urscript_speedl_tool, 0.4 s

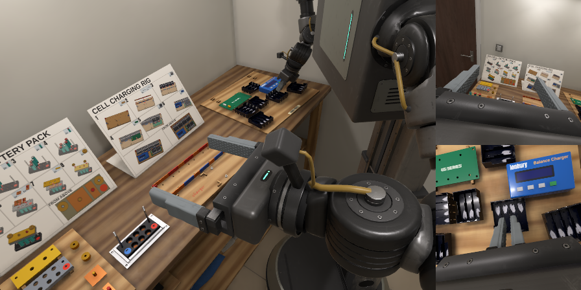R 228 688 1235, -34 90 28, 63 0 77, 10. L -60 254 269, -85 7 53, 53 5 84, 110. Base. Camera 759, -6 63 77, 99 10 0

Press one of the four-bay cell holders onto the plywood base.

speedl(in_tool([-0.001, 0.001, 0.063, -0.05, 0.00, 0.12]), a=5) # right
rq_move(231) # right
speedl(in_tool([0.000, 0.000, 0.000, 0.00, 0.00, 0.00]), a=5) # left
rq_move(0) # left
set_base([0.000, 0.000, 0.000])
